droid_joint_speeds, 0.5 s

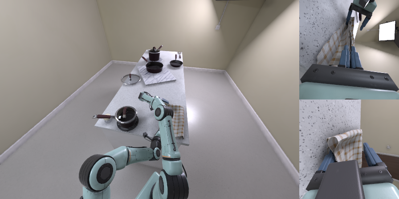R joints 40 49 24 58 -86 101 36, 324 -617 951, -61 -61 -51, -35 -37 86, 79. L joints -46 64 25 109 8 -51 -148, 202 -417 968, 36 -90 -23, -20 -32 93, 7. Torso joints 332. Camera 10 -61 1623, 48 -54 -69, -75 -67 0

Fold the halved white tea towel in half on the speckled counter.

[0.00, 0.01, 0.00, -0.03, 0.00, 0.00, -0.02, 0.15, 0.03, 0.02, 0.00, 0.01, -0.04, -0.02, 0.03, 1.00, 0.000]
